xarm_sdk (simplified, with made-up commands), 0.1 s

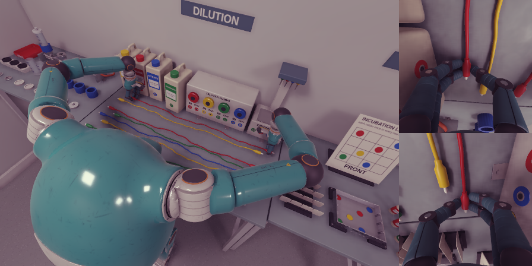R 527 -444 18, 3 -14 -99, 100 -2 4, 12, tips 0 -15 146, 12 14 147, -12 13 147. L 533 372 18, 6 12 -99, -100 1 -6, 12, tips 0 17 146, 12 -13 147, -12 -12 147. Base. Camera -150 -293 784, 61 20 -76, 41 -91 8
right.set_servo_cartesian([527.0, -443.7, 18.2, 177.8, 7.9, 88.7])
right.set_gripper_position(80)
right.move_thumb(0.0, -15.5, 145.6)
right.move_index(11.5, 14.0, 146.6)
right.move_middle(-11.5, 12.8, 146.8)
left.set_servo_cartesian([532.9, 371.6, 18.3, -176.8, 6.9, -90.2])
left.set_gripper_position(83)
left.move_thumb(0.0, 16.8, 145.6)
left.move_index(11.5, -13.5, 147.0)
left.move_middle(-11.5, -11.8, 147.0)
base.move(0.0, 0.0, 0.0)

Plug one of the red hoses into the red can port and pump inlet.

right.set_servo_cartesian([526.6, -443.6, 16.0, 178.1, 8.0, 88.7])
right.set_gripper_position(0)
right.move_thumb(0.0, 16.5, 126.6)
right.move_index(11.5, -10.0, 134.6)
right.move_middle(-11.5, -12.2, 133.8)
left.set_servo_cartesian([533.1, 371.4, 16.4, -176.7, 6.9, -90.2])
left.set_gripper_position(0)
left.move_thumb(0.0, -13.2, 129.6)
left.move_index(11.5, 9.5, 136.0)
left.move_middle(-11.5, 9.2, 136.0)
base.move(-0.1, 0.0, 0.0)
